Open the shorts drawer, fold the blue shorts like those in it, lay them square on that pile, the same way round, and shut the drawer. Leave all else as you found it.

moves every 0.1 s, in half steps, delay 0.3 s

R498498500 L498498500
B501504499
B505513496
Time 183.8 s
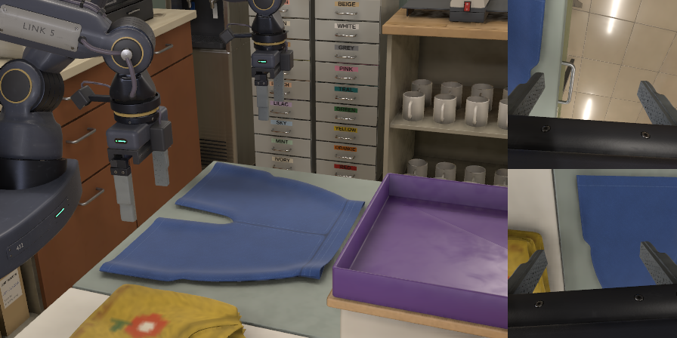C524 R455616494500600500529500596110e381532489 L505622609500600500529500596110e432540628

B510525492
B515537489
B519547487
B522553485
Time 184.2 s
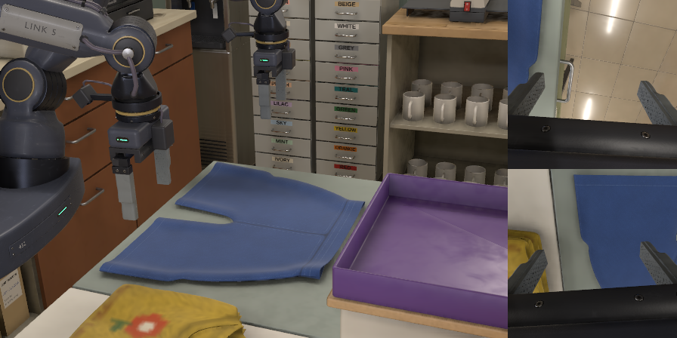C524 R457616497500600500530500595110e383532493 L508622611500600500530500595110e436540631

B524558483
B525560482
B523556483
B522553484
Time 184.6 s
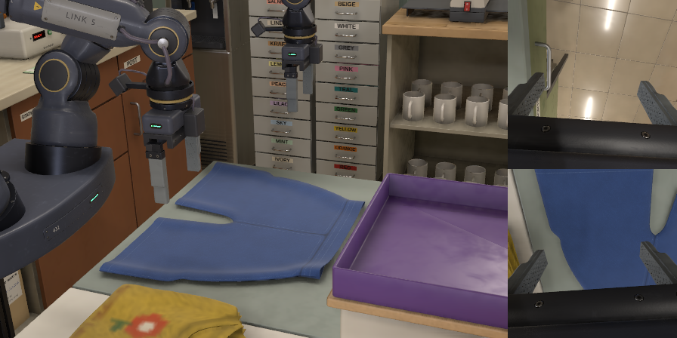C524 R468616509500600500533500594110e392532505 L523622621500600500533500594110e448540642

B519546486
B514534490
B509523493
B504510497
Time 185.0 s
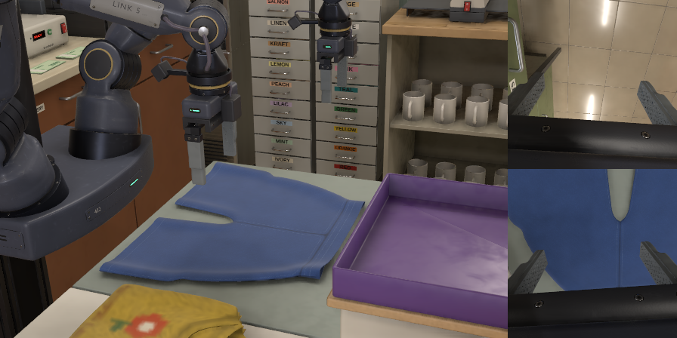C524 R481616524500600500538500593110e405532523 L542622633500600500538500592110e469540657

hold
hold
hold
hold
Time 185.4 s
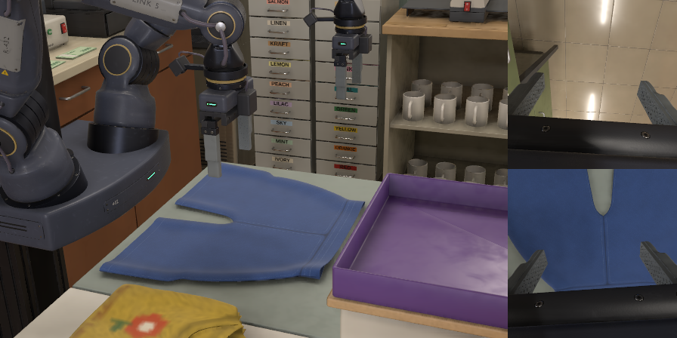C524 R485616528500600500540500592110e411532531 L548622636500600500540500592110e478540663

R498498500 L490504500494500500497
L482510498488498500491
L476516500482496502500
R498500500 L472524499476496504483
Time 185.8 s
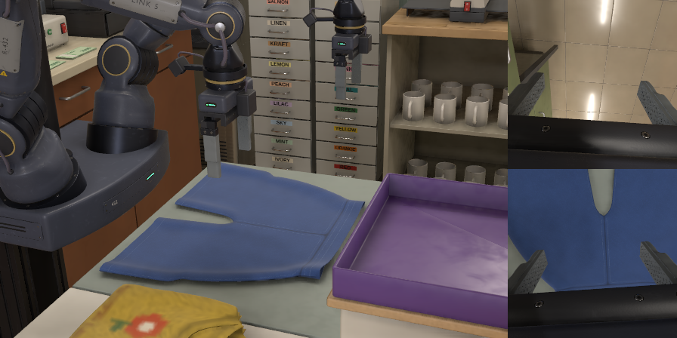C524 R485616528500600500539500592110e411532531 L548622636500600500540500592110e478540663

L468532495470496505500
L466534489468496503492
L468534485468496503500
L470534481466494505492
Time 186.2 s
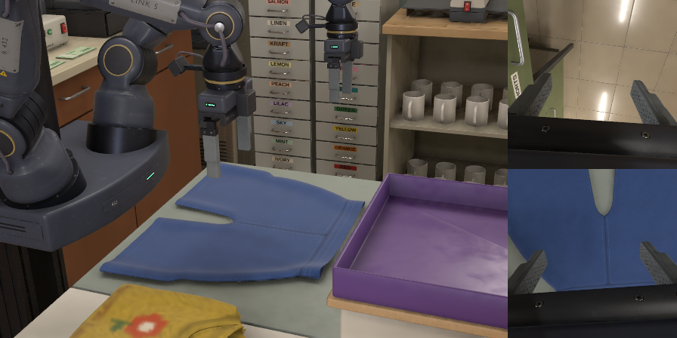C524 R485616528500600500539500592110e411532531 L543627636498599485537515592093e475539668

L472538479466494505500
L474538476466494505493
L477538470466496505500
L479538468466496505492
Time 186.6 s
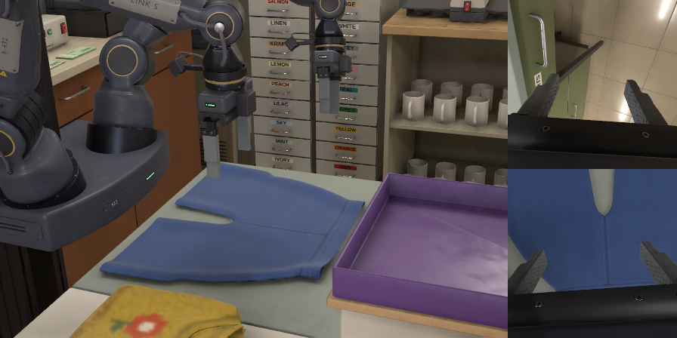C524 R485616528500600500540500592110e411532531 L536635632496592461533538587077e474540675

L481538466466494505500
L483536464466494503492
L483538462466494503500
L483540462466494505492
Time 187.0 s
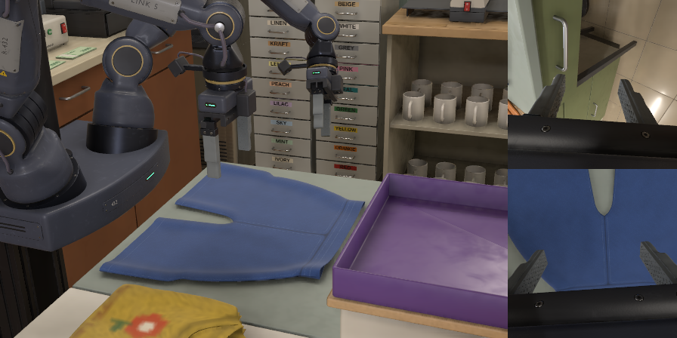C524 R485616528500600500540500592110e411532531 L531644625494578437527562574062e479547684

L487538460466494505500
L487540458466494505495
L487542450468494505500
L491542444470494507497
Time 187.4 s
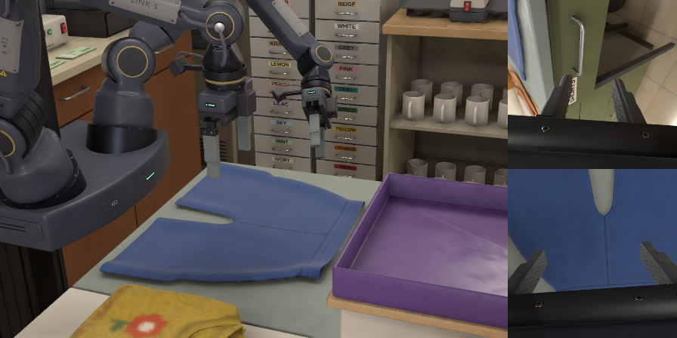C524 R485616528500600500540500592110e411532531 L529652618495562422523577560046e484556690

L495538440476494506500
L499534442480496504500
L499526448484496504500
L499520462488496502500
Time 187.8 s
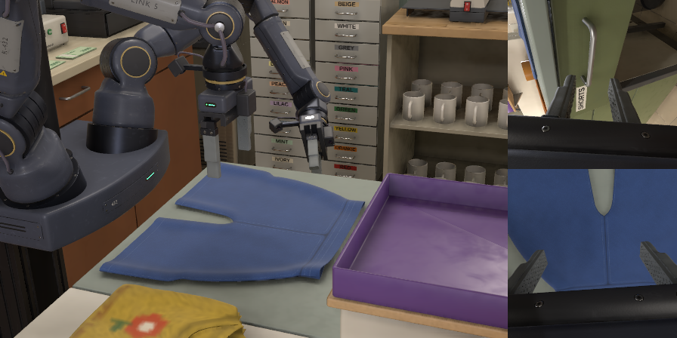C524 R485616528500600500540500592110e411532531 L527661607496543410517589542038e492575697

L498510478492498502500
L498502494498500500497
L498498500500500500497
L498498500500500500497
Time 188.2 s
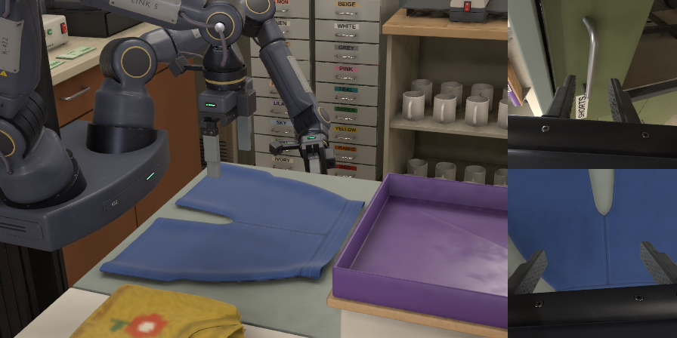C524 R485616528500600500540500592110e411532531 L527666597498532405513594532038e497589697

L498500500500500500497
hold
L498498500
hold
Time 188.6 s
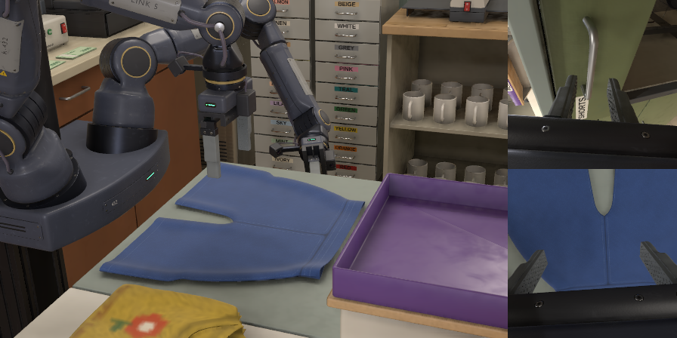C524 R485616528500600500540500592110e411532531 L527666597497532405513594531035e497591697

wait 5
L496498500
hold
hold
hold
L498500490
L498504480
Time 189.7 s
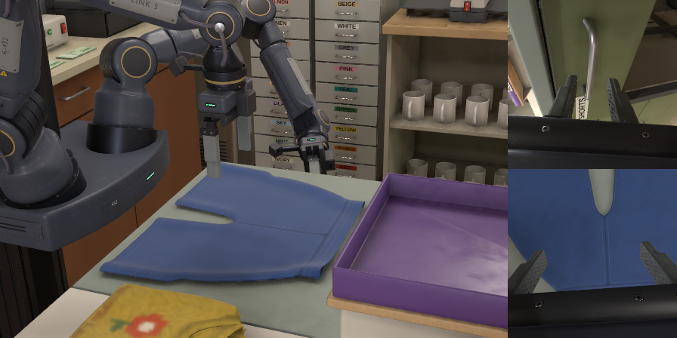C524 R485616528500600500540500592110e411532531 L527666597497532405513594531035e497591697

L500506474
L499508472
L497508470
L497508470
L498506474
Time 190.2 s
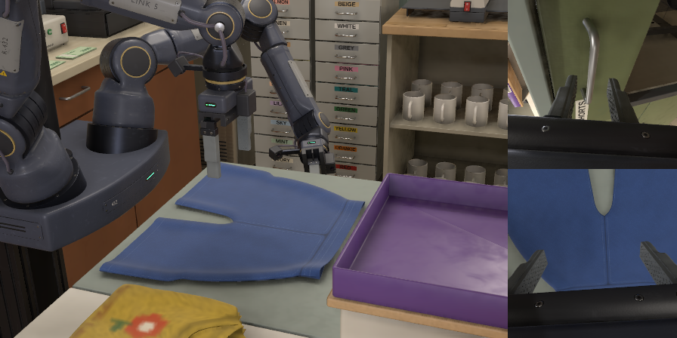C524 R485616528500600500540500592110e411532531 L527667594497532405513594532035e498592695

L498506478
L500502488
hold
L498498500
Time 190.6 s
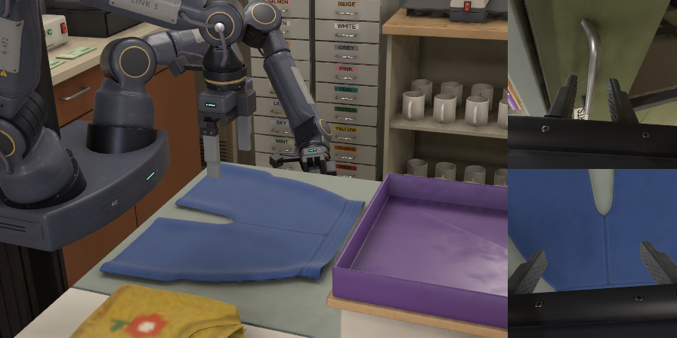C524 R485616528500600500540500592110e411532531 L527669588497532405513594531035e500596692

L498498500500500498465
hold
hold
hold
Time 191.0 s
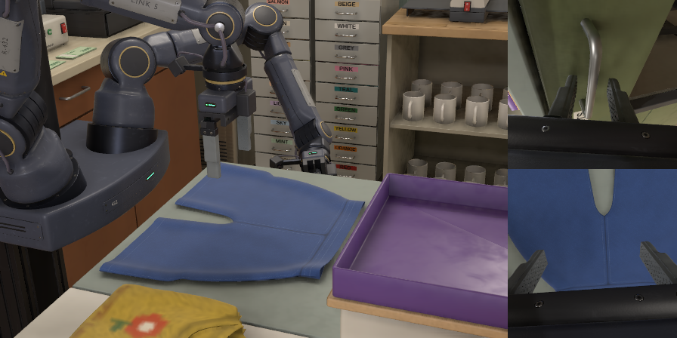C524 R485616528500600500540500592110e411532531 L527670586497532405513594532035e501596691

hold
hold
hold
hold
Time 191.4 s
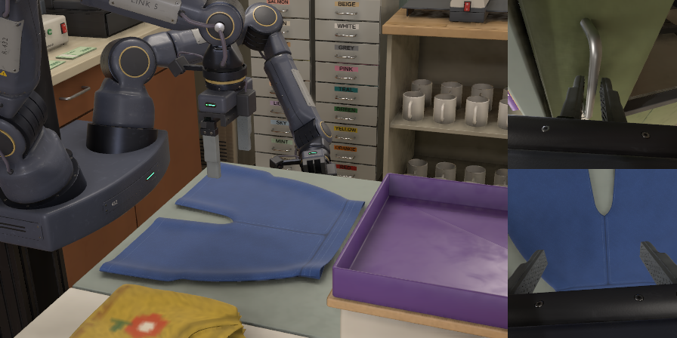C524 R485616528500600500540500592110e411532531 L527669586498532405514594531010e501597691

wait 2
L500502504
L502502512
L506502522
L511502532
L513502540
L517502546
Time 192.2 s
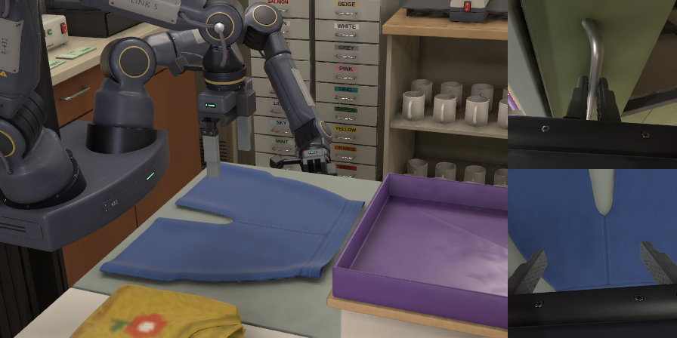C524 R485616528500600500540500592110e411532531 L527670587498532405513594531010e500596692

L519502550
L519502552
L519502550
L519502550
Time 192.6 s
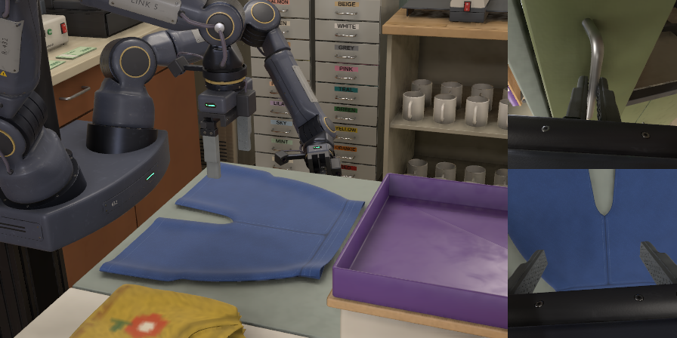C524 R485616528500600500540500592110e411532531 L530669594497532405513594531010e499595693

L519502550
L519502552
L517502550
L519502550
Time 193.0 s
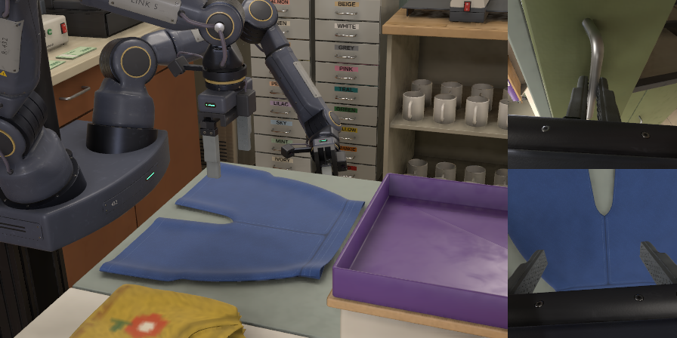C524 R485616528500600500540500592110e411532531 L535669605497532405513594531010e497593697

L519502550
L519502550502498498500
L519502550
L519502552
